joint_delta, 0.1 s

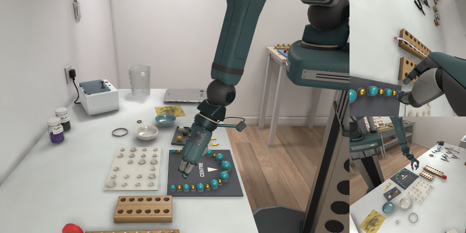R joints -55 56 109 -18 -30, 368 429 84, 25 -17 -95, 20 97 -12, 10, tips 15 29 125, 16 65 125, 6 44 71. Torso joints 769. Camera 172 1036 570, 33 -83 -44, -93 -36 -1

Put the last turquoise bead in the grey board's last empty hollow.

R467437523543500500t500500500i500500500m500500501
